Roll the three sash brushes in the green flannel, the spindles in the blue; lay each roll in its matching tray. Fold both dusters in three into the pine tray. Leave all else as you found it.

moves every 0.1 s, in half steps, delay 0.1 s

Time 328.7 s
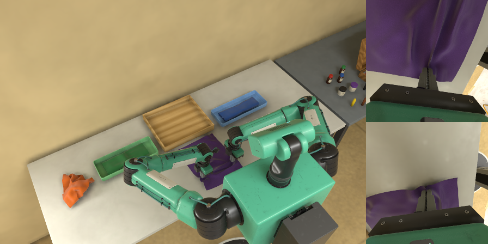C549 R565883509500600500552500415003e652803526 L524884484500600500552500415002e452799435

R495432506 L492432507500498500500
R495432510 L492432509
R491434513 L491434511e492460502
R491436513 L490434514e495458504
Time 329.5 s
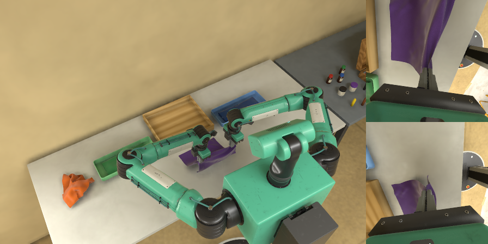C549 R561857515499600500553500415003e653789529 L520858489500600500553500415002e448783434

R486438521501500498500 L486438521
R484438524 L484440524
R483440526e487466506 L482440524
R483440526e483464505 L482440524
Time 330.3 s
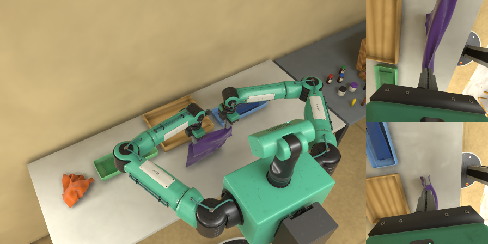C549 R554831525500600500553500415003e646776531 L513833500500600500553500415002e447770434

R469440507 L466440506
R465444502500502500500 L465444500
R470454499 L470454499
R480466498 L479466498
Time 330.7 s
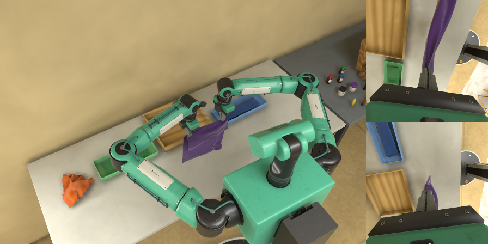C549 R546819526500600499552500415003e640771532 L505820501500600500553500415002e445764430

R492482500 L489482499
L498492499
hold
hold
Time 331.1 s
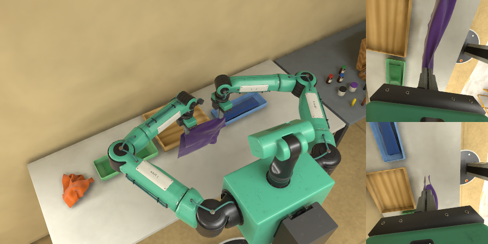C549 R546818527500600499552500415003e638770531 L504819501500600500553500415002e445763429

hold
hold
R501498498
hold
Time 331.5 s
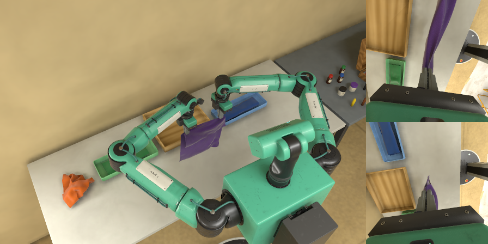C549 R546818527500600499552500415003e638770532 L504819501500600500553500415002e445763429

R501498498
hold
hold
hold
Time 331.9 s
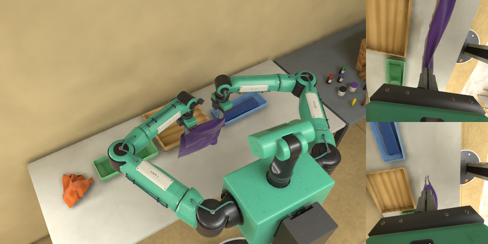C549 R546818527500600500552500415003e638770532 L504819501500600500553500415002e445763429

hold
hold
hold
hold
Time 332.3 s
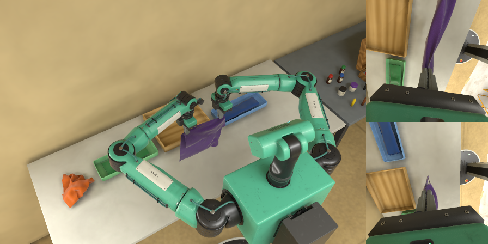C549 R546818527500600500552500415003e638770532 L504819501500600500553500415002e445763429

hold
hold
hold
hold
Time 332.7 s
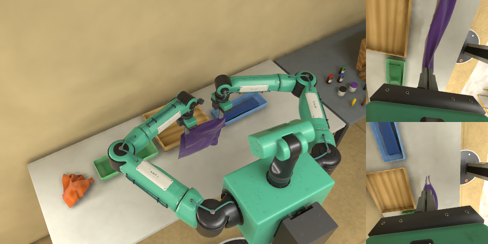C549 R546818527500600500552500415003e638770532 L504819501500600500553500415002e445763429

hold
hold
hold
hold
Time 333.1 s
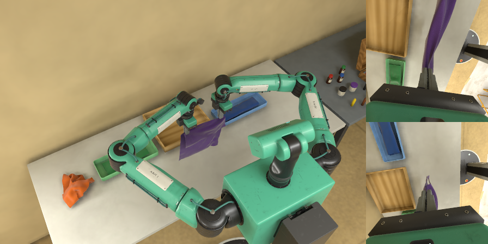C549 R546818527500600500552500415003e638770532 L504819501500600500553500415002e445763429

hold
hold
hold
hold
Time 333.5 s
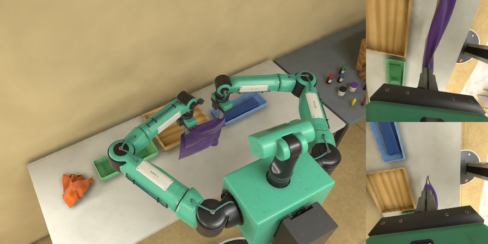C549 R546818527500600500552500415003e638770532 L504819501500600500553500415002e445763429

hold
hold
hold
hold
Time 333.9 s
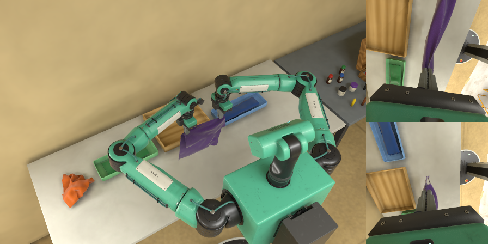C549 R546818527500600500552500415003e638770532 L504819501500600500553500415002e445763429

hold
hold
hold
hold
hold
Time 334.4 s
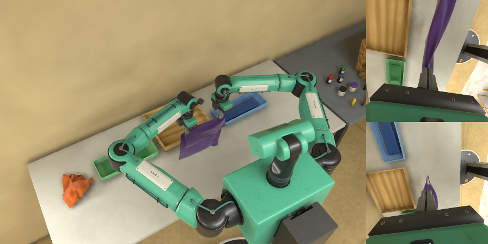C549 R546818527500600500552500415003e638770532 L504819501500600500553500415002e445763429

hold
hold
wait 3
B506500500
B517500500
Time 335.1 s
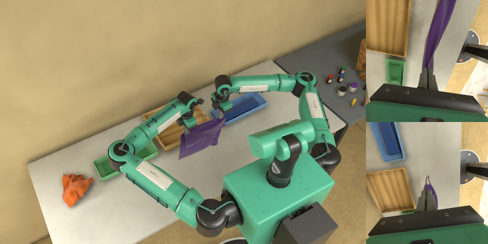C549 R546818527500600500552500415003e638770532 L504819501500600500553500415002e444763430

B529500500
B538500500
B542500500
B539500500
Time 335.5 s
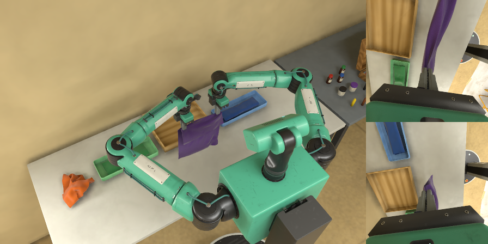C549 R539818538500600499552500415003e631770545 L498819513500600500553500415002e438764443

B532500500
B521500500
B509500500
hold
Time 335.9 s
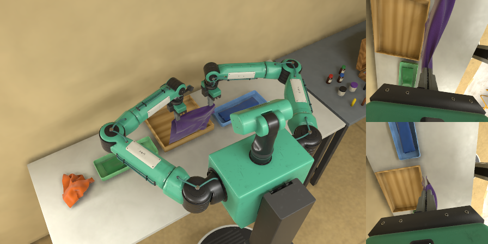C549 R534818549500600499552499415003e627770554 L492819524500600499553499415002e433763451

hold
hold
hold
hold
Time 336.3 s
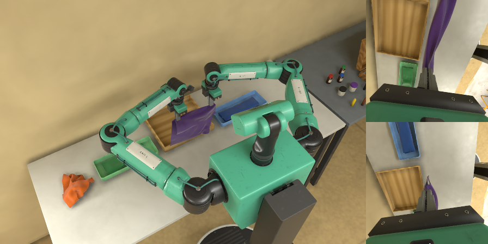C549 R534818548500600500552500415003e627770553 L493819523500600500553500415002e433763451

hold
hold
hold
R501498498 L501498498
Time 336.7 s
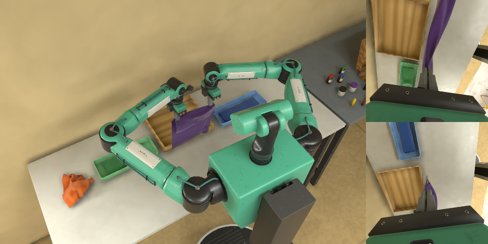C549 R534818548500600500552500415003e627770553 L493819523500600500553500415002e433763451

hold
hold
hold
hold
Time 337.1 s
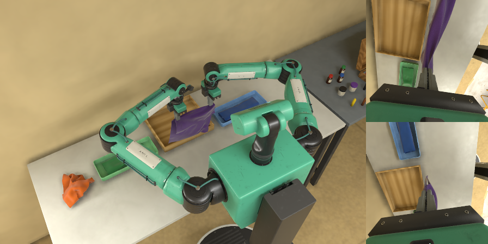C549 R534818549500600499552500415003e626770553 L493819523500600500553500415002e433763451

hold
hold
hold
hold
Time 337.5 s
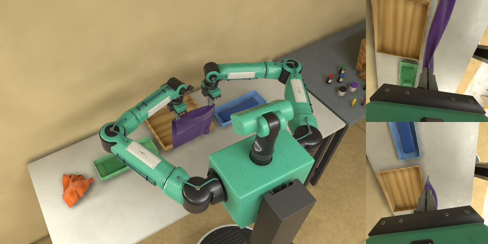C549 R534818548500600500552500415003e626770553 L493819523500600500553500415002e433763451

hold
hold
hold
hold
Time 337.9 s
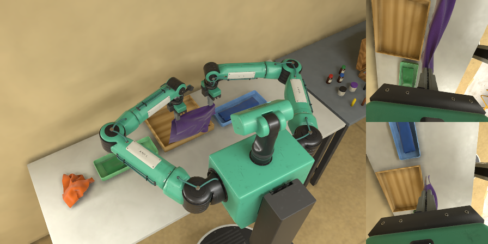C549 R534818548500600500552500415003e626770553 L493819523500600500553500415002e433763451

hold
hold
hold
hold
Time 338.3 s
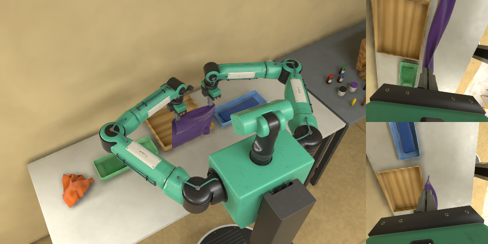C549 R534818549500600500552500415003e626770553 L493819523500600500553500415002e433763451

hold
hold
hold
hold
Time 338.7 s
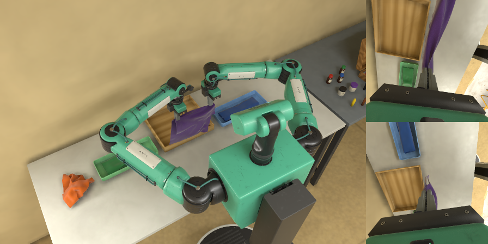C549 R534818548500600500552500415003e626770553 L493819523500600500553500415002e433763451

hold
hold
hold
hold
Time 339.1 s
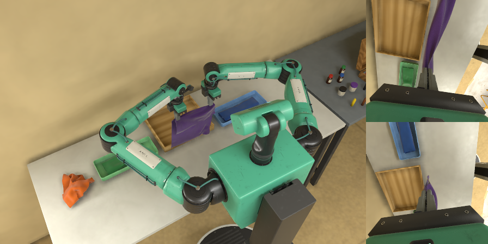C549 R534818548500600500552500415003e626770553 L493819523500600500553500415002e433763451

hold
hold
hold
hold
